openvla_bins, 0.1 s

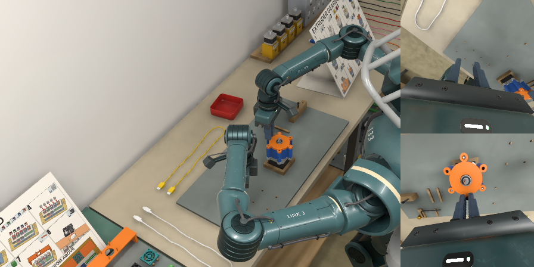R 220 3 1542, 10 73 67, -48 63 -61, 7. L 119 160 1363, 10 73 68, 12 -68 72, 29. Base. Camera 1193, -10 -73 -68

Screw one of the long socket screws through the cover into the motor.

127 128 127 133 160 158 0 128 128 128 128 128 128 67 128 128 128
